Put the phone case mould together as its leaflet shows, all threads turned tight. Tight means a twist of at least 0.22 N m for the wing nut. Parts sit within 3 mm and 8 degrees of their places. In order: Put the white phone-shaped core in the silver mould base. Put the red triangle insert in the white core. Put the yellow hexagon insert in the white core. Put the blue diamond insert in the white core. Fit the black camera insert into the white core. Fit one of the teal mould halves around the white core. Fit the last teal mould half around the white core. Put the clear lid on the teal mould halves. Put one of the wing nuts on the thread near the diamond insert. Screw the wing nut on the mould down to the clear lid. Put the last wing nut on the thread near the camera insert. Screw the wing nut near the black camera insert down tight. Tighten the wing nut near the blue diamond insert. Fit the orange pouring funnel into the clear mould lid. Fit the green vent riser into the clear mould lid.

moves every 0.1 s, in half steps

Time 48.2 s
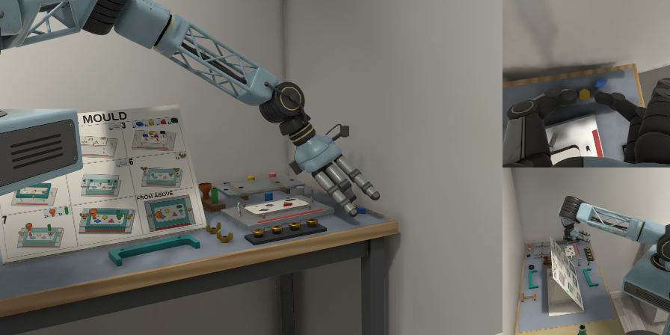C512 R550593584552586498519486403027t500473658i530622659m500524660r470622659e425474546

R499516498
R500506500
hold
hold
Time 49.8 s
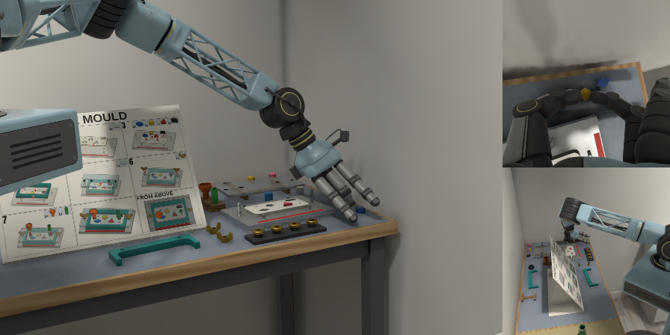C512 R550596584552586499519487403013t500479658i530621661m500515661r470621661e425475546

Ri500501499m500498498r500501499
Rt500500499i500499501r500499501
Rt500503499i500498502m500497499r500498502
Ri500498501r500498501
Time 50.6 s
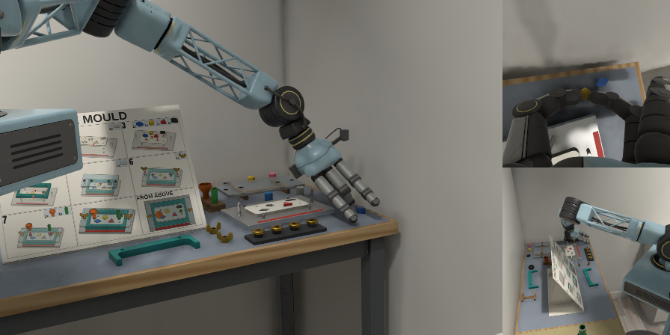C512 R550595584552586499519487403012t500480658i530612667m500515660r470612667e425474546

R496466500500498500500i500501499r500501499
R486454500499494503500
R468448499500486504500
R450448496500476504500
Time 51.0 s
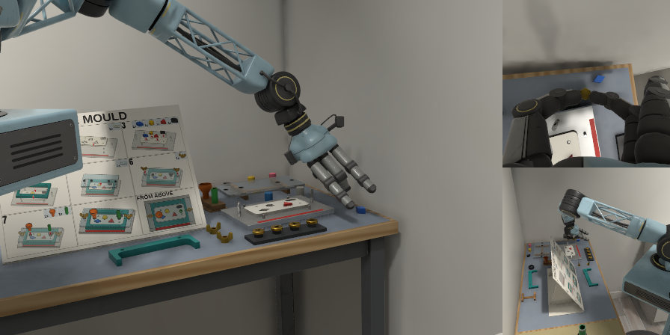C512 R546586584550586502526487404012t500480658i530612667m500515660r470612667e423464545

R433460496500468507500
R420478494500462507500
R415492493502458506500
R412498492502456503500
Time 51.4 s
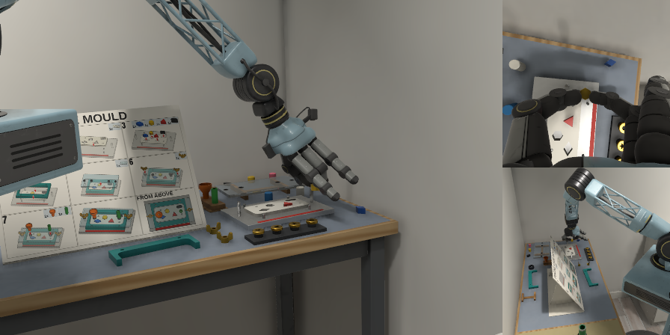C512 R529582583545588516552489415012t500480658i530612667m500515660r470612667e426441537

R410500493504456502500m500496498
R413506494504458502500
R421510496503460501500
R430516498503466501500
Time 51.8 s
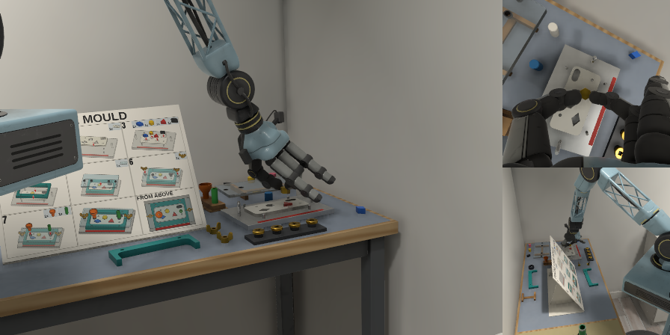C512 R512583583539587530574490433011t500480658i530612667m500515660r470612667e441423523

R440522498504472500500e576484456
R461522499506480501500i500503498r500503498e562498470
R482520497e541506483
R494514499501496502500e523508492
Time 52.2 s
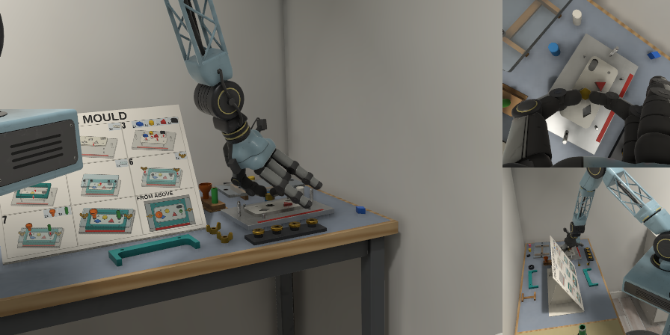C512 R505586583536586536581491442011t500480658i530614666m500515660r470614666e452422517

hold
hold
Ri500501499r500501499
hold
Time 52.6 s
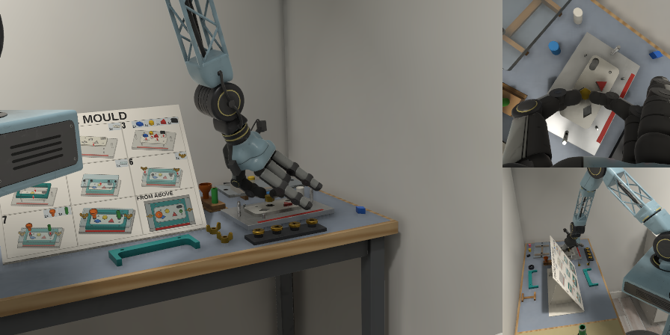C512 R505587583535586536581491442011t500480658i530614666m500515660r470614666e453422517

hold
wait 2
R500504500
R500508500
R500514500
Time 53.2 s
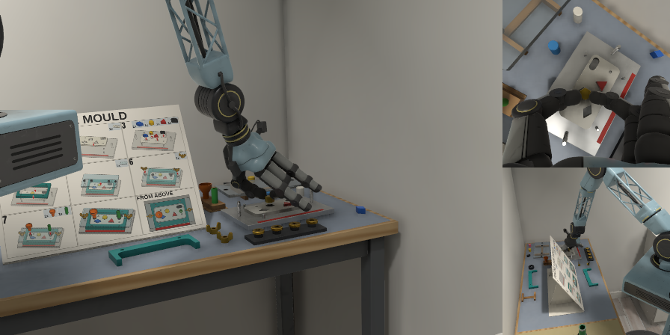C512 R505588583535586536581491442011t500480658i530612667m500515660r470612667e454423517

R500516500
R500514500
R500512500
R500508500
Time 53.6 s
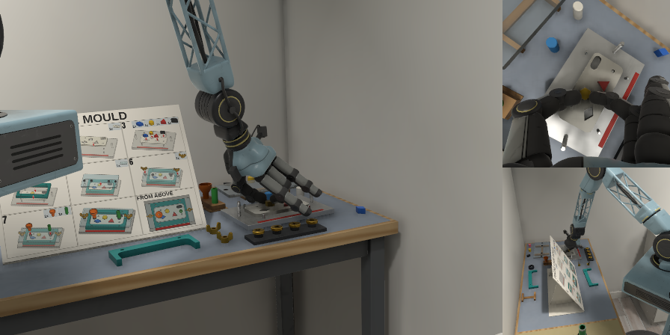C512 R505590583535586536581491442011t500480658i530612667m500515660r470612667e455425518

R500506500
hold
hold
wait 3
R500502500
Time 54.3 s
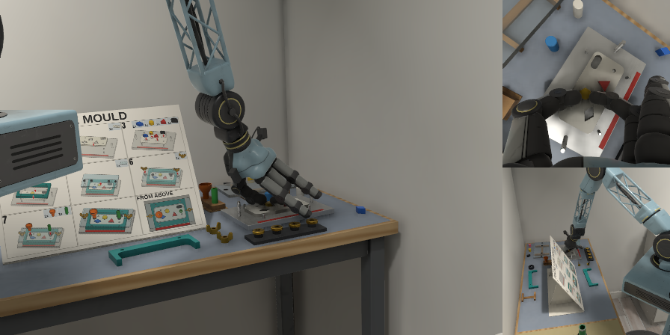C512 R505591583535586536581491442011t500480658i530612667m500515660r470612667e455425518

R500504500
hold
R500506500
hold
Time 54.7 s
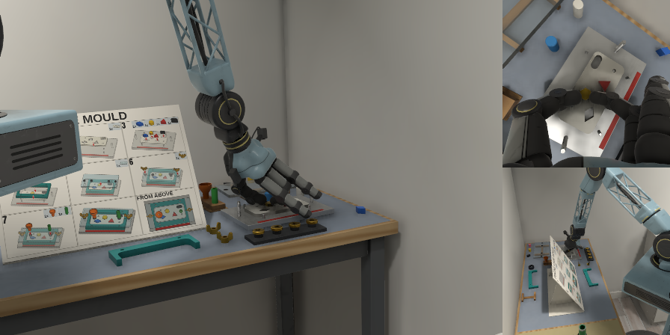C512 R505591583535586537581491442012t500480657i530612667m500515660r470612667e455426518

Rt500501500m500497498
Rt500500501i500501499m500499499r500501499
Rt500499500i500501500m500500499r500501500
Rm500501500
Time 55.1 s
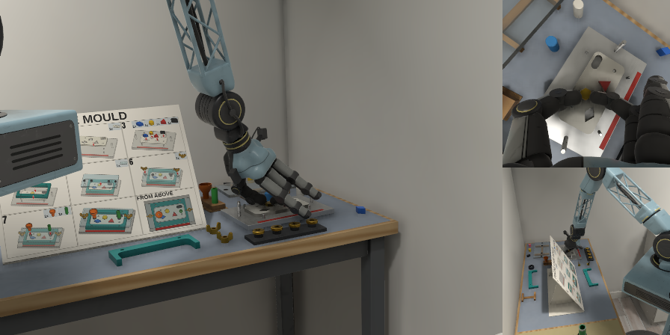C512 R505591583535586537581492442012t500480657i530611668m500516660r470611668e456426518

Rt500498500i500501499r500501499
Rt500497501i500500501m500502500r500500501
Rt500495501i500498502m500504500r500498502
Rt500494501i500499501r500499501
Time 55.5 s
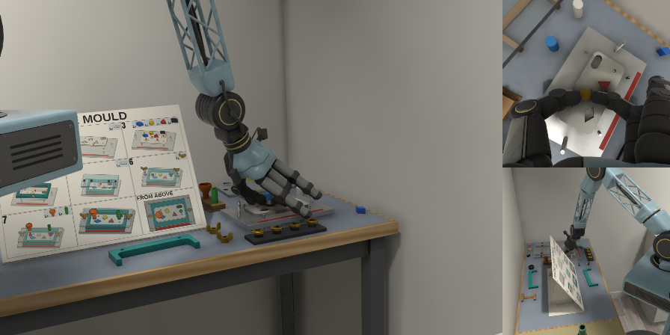C512 R505591583535586537581491442015t500479656i530612668m500518660r470612668e456426518

Rt500494502i500501500r500501500
Rt500494502
Rt500495503
Rt500495503
hold
Rt500496503
hold
Rt500496504
hold
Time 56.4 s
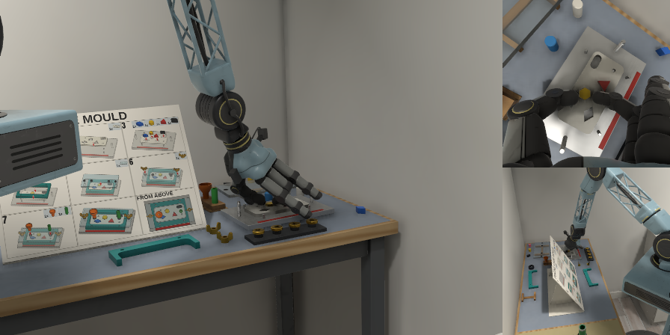C512 R505591583535586537581492442021t500476657i530612668m500520660r470612668e456426518

hold
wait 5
R498500501t500493504i500505496m500504500r500505496
R498492501t500492504i500507494r500507494
R498484501t500492503i500506495m500503500r500510492
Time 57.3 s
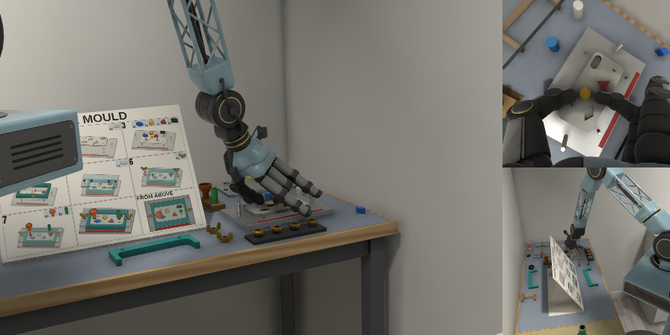C512 R505590583535586537581492442029t500471660i530614666m500523660r470614666e455425517

R500476500
R500476500t500503498i500504497r500509493
R500482500t500506498i500512490
R500490500t500506498r500504497
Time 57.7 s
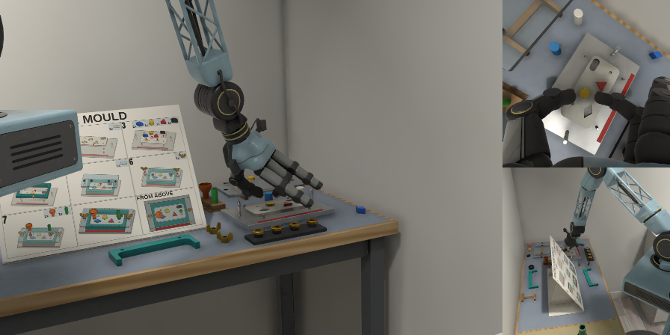C512 R505586583535586537581491442030t500471659i530617664m500524660r470621660e453422516

Ri500507493
hold
Ri500501499
hold
hold
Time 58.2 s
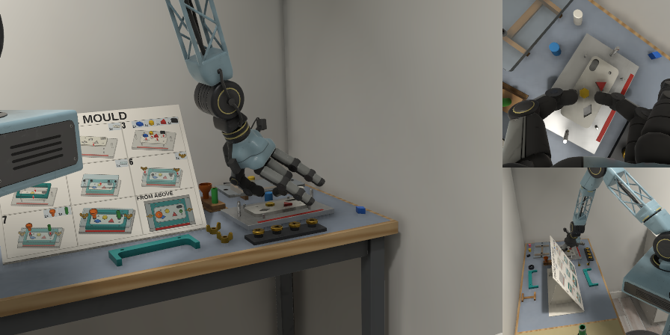C512 R505586583535586536581491442026t500474658i530625657m500524660r470624657e453421516

hold
R509498499498506501500m500499500
R521494499498512504500
R539486498497524507500
R554480496495534508500
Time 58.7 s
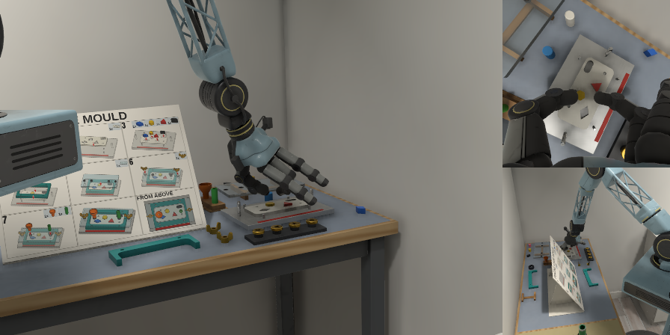C512 R509585582536588532576492436025t500474658i530625657m500523660r470624657e449422518

R563478498494542506500
R565478498494544506500e402548565
R573482498495548503500e415564564
R582484495494552502500e428584565
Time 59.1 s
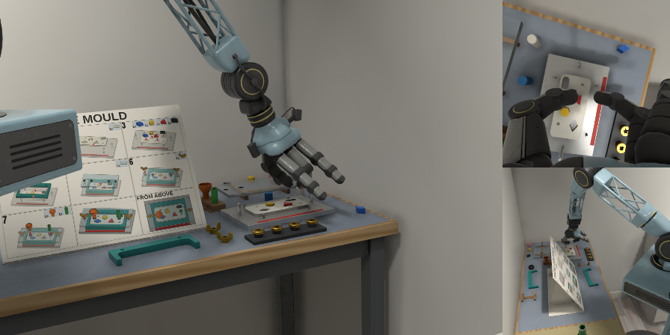C512 R523581581539590518554494416025t500474658i530625657m500523660r470624657e433430529

R582492495492556498500e436606567
R583498496492556495500e452622562
R585506495496556493500e479626552
R585512495496554491500e502624539
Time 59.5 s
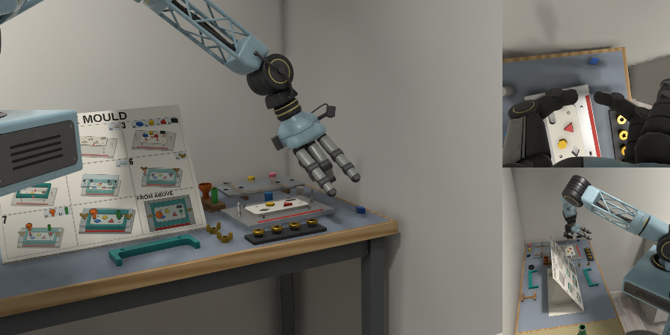C512 R539580580542591498518489402025t500474658i530625657m500523660r470624657e424451541

R581516496497550488500
R572520494497546488500
R559516495498538489500
R541512497499526491500
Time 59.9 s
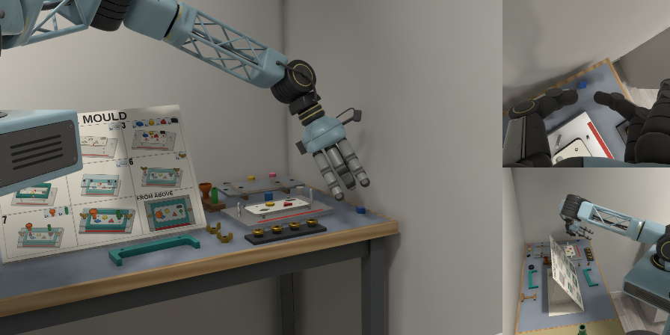C512 R554584578545587481485487402025t500474658i530625657m500523660r470624657e429473545

R523506499500514493500
hold
R503500498
hold
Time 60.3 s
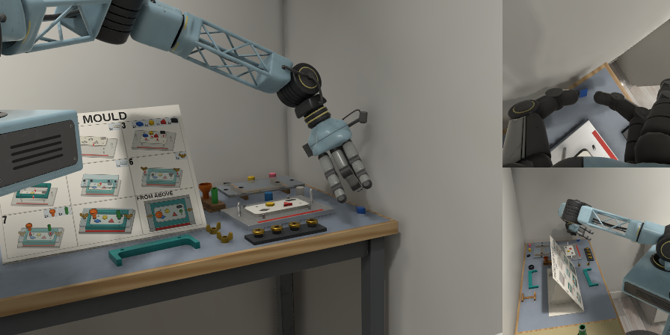C512 R557584578546586478478487403025t500474658i530625657m500523660r470624657e431478546

hold
hold
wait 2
R500506500
R500516500
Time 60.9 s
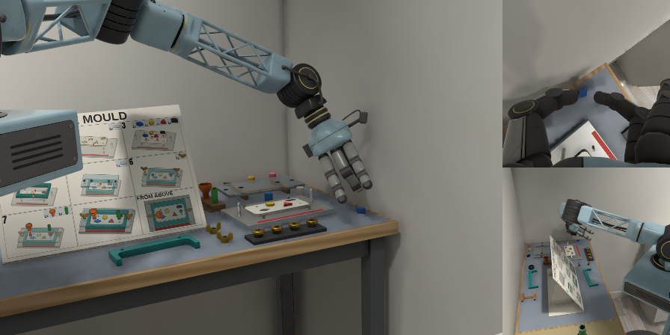C512 R557585578547586479478488403025t500474658i530625657m500523660r470624657e431478546

R499530498
R501540497
R501542497
R500538500500498500500
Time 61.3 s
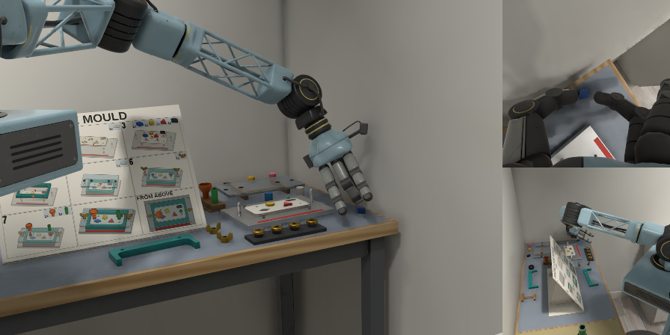C512 R557591578547586478478487403025t500474658i530625657m500523660r470624657e432483546

R498526501
R498516501
hold
hold
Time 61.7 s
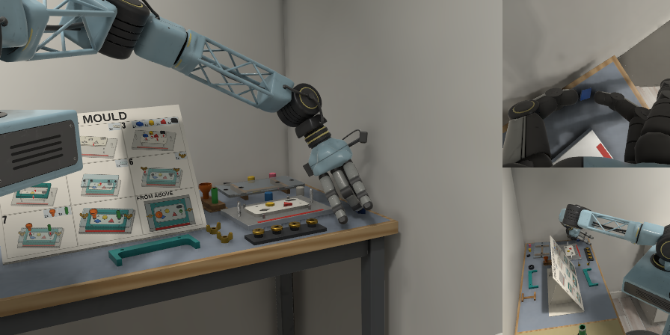C512 R557596578547586479479487403025t500474658i530625657m500523660r470624657e432485546

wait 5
Rt500503500m500497500
Rt500505500m500495500
Rm500495500
Rt500504500m500495500
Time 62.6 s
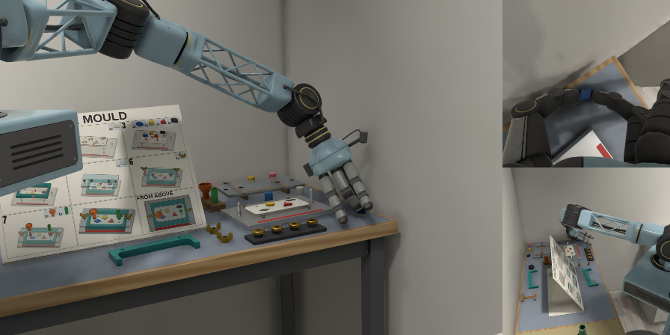C512 R557596578547586479479487403017t500478658i530625657m500519660r470624657e432485546

Rt500504500m500495500
Rm500495500
Rt500504499m500495500
Rt500500499m500499499
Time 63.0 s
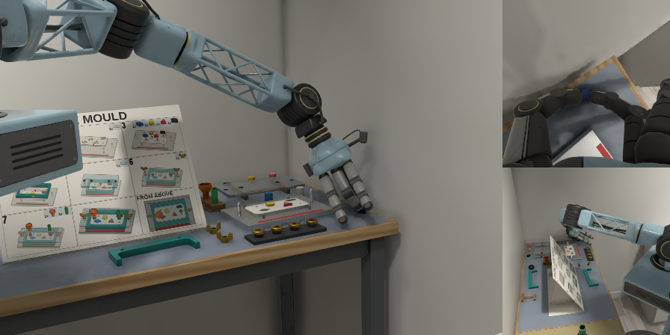C512 R557596578547586479479487403010t500481659i530625657m500514661r470624657e432485546

Rt500501498i500497503m500497498r500497503
Ri500493506r500493506
Rt500502499i500493506m500496498r500493506
Ri500494504r500494505
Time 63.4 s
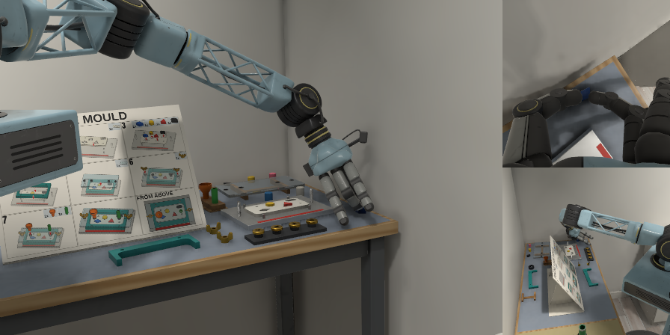C512 R557596578547586479479487403009t500481657i530619662m500514660r470619662e432485546

R501498497i500495504r500494505
R501496497i500494504
R500490500i500493505r500498501
R498482501
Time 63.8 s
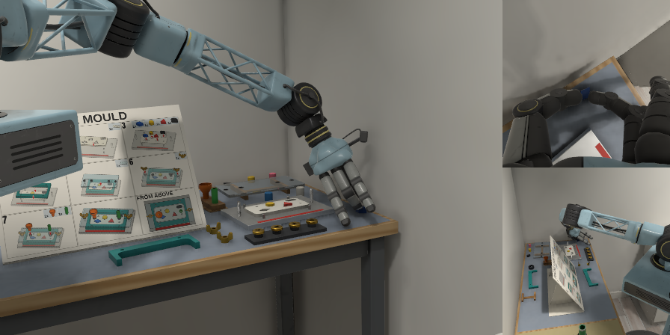C512 R557595577547586479479487403009t500481658i530612667m500513660r470614666e432485546

R488474500499494503500m500497499r500502498
R475470497500484504500r500505496
R456470495501474509500
R438472492502462511500i500501499e462402493
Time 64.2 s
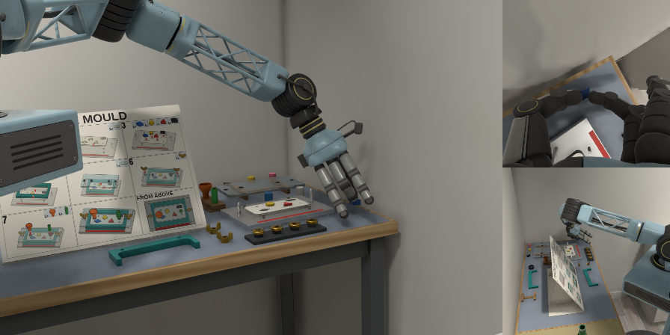C512 R554591577546587482486487402009t500481658i530609669m500513660r470610669e429474546

R426478493502454511500e467390486
R421484491504452509500e481380474
R422486490503452508500e505378463
R422488490502450506500i500499501m500496498
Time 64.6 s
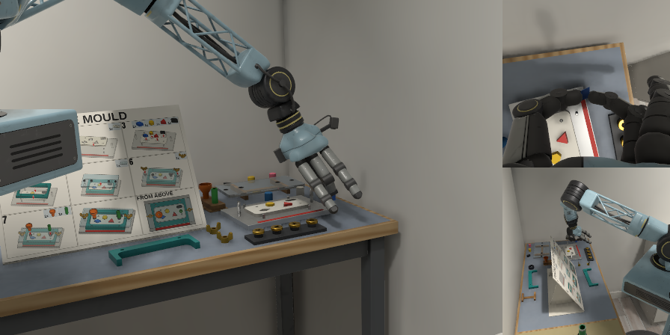C512 R537586576543590501523490403009t500481658i530610668m500513660r470611668e424451541

R418490491503448505500i500498501
R418492491504450502500r500504497
R424494489504452500500
R424498492504452500500
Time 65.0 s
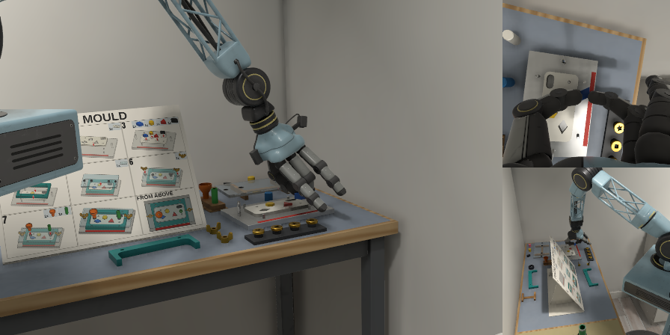C512 R521584575540590517555492417009t500481658i530608669m500513660r470611668e435428528

R424500492505450497500
R424502492507450496500e593452426
R433508495507458493500e573474446
R447514499507468496500e556492464
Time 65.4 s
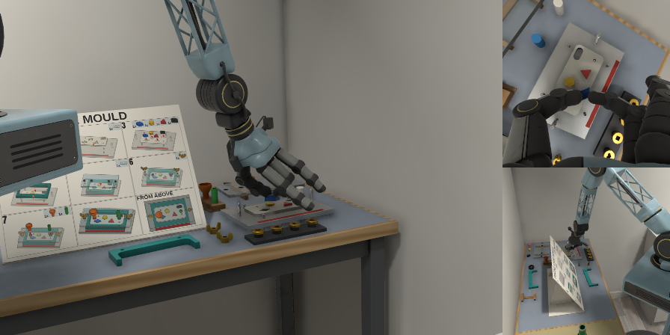C512 R506584574536587533579491439009t500481658i530608669m500513660r470612668e450418515

R469514496503482498500e539502480
R488512496503492501500e525506491
R497508499501498502500e514504496
hold
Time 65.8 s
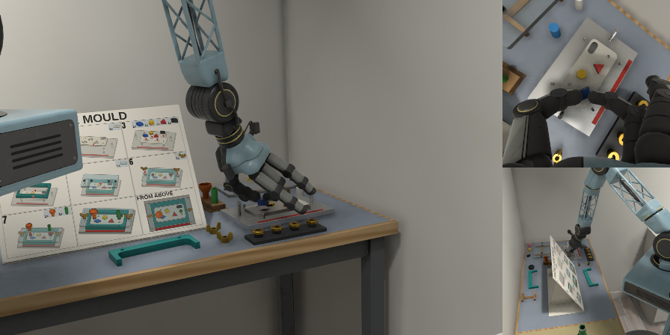C512 R501587574534586538584491446009t500481658i530608669m500513660r470612668e455419513

Ri500501499m500497498r500504497
hold
hold
hold
hold
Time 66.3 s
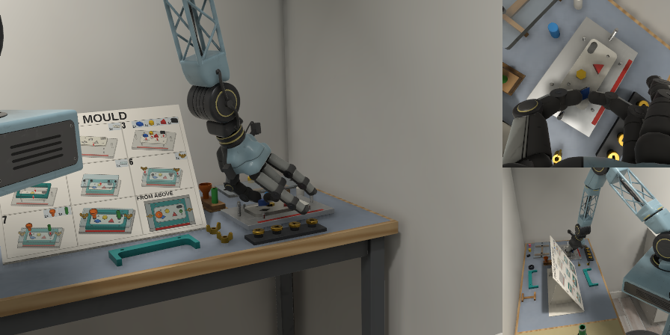C512 R502587574534586538583491446009t500481658i530609668m500513660r470614666e455419513

R500504500
R500508500500498500500
R499514498
R501516497500498500500
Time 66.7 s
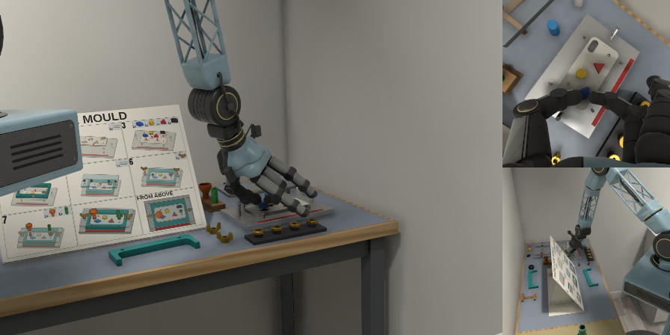C512 R502589573533586538584491446009t500481658i530609668m500513660r470614666e457420513

R500516500
R500512500
R499510498
R499510498
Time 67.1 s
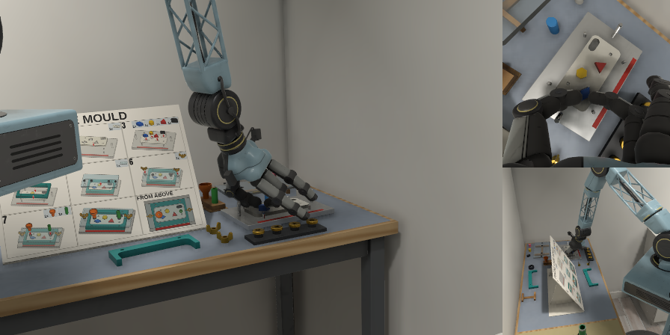C512 R502590574533586538584491447009t500481658i530609668m500513659r470614666e458421513

hold
hold
hold
hold
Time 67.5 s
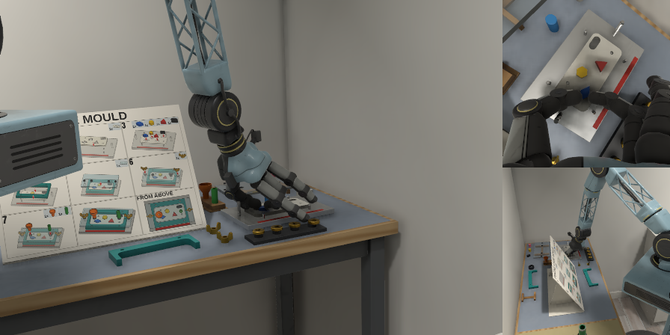C512 R501591574533586538584491447009t500481658i530609668m500513659r470615666e458422514

hold
R500502500
R500504500
hold
R500506500t500502500i500499501m500496498r500501499
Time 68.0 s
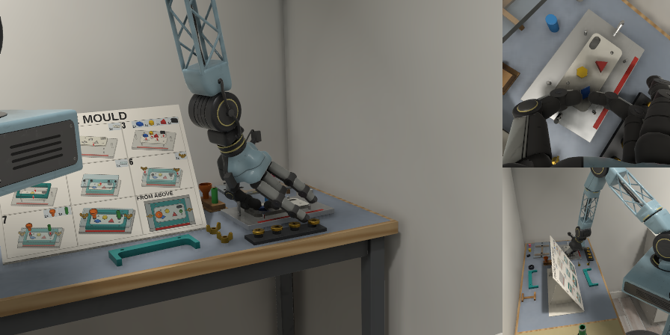C512 R501591574533586538584491447009t500481657i530609668m500513660r470615666e458422514

hold
Rt500501500m500496498r500501499
Rm500499499r500502499
Rt500499500i500501499m500501500
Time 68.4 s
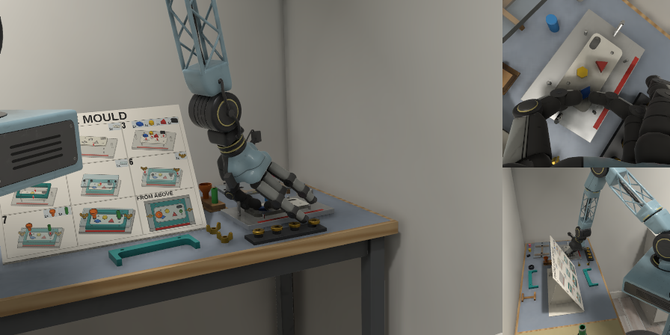C512 R501591574533586538584492447009t500482657i530608669m500514660r470612667e459422514

hold
Rt500498501m500501500
Rt500497501m500501500
Rt500495501m500503500
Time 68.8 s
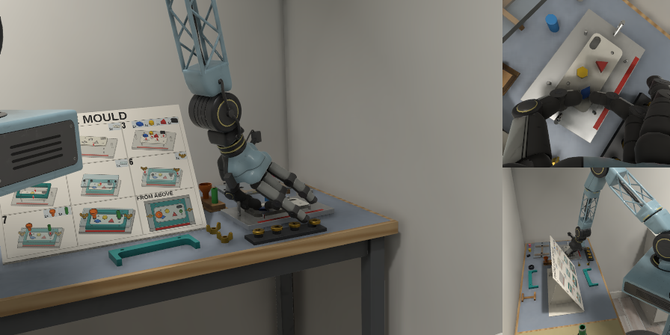C512 R501591574533586538584492447011t500481656i530609668m500515660r470614666e459423514

Rt500494501
Rt500494502
Rt500494502
Rt500495503
Rt500495503
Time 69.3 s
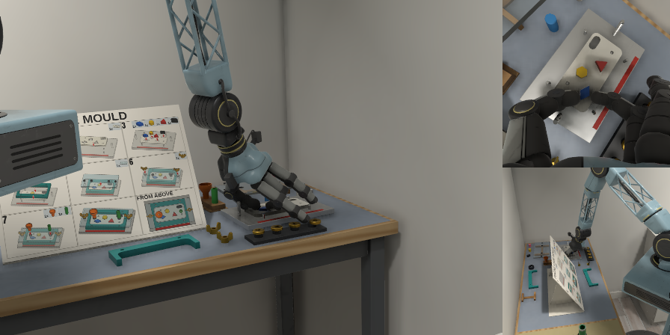C512 R502591574533586538584492447017t500477656i530609668m500517660r470615666e459423514

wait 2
R500500500t500496503
R498494501
R498486504499498498500t500496503
R496478512499496498500t500496502m500502500
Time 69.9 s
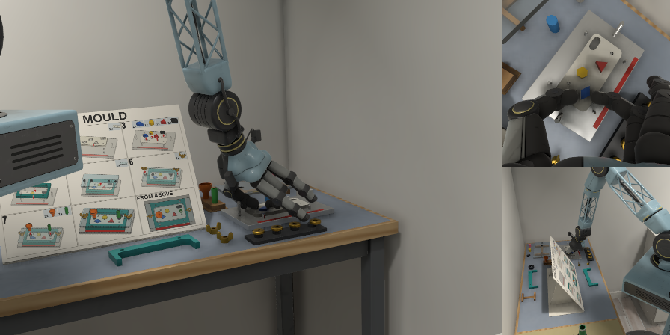C512 R501590574533586538584491447020t500474659i530609668m500517660r470615666e458421513

R492472531499488498500t500500499i500507495m500504500r500505496
R486472552497482499500t500502499i500511493m500504500r500507494
R478478576497474499500t500503499i500512492r500508493
R474482593496468498500r500506495
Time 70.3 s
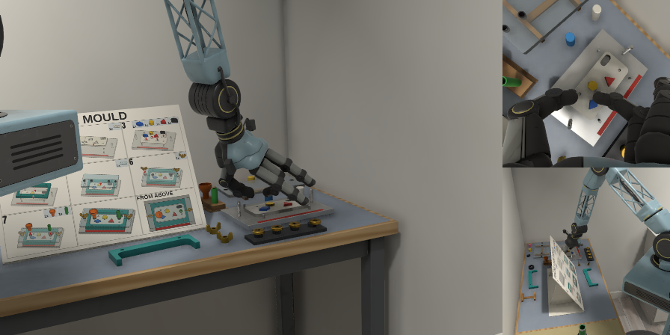C512 R498585583529587541590490457023t500474658i530620661m500521660r470620661e455419514

R472486601498464497500i500504497
R470486602498462497500i500502498r500502498
R469490603499462498500
R469494603501462497500i500502498
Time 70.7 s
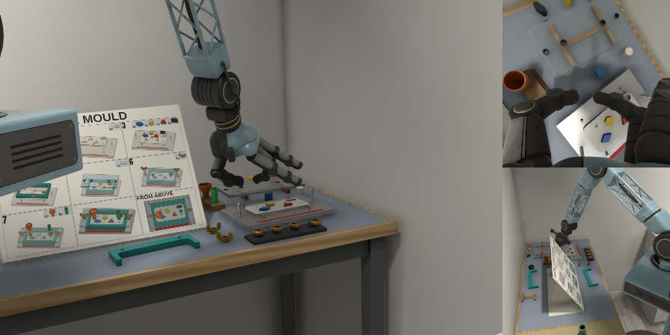C512 R492582604520587545598487482023t500476658i530622659m500522660r470622659e455423517

R472496604501462497500i500503497r500503497
R470498602502462496500r500505496
R472500604502462496500
R470506605502462496500i500504496r500502498
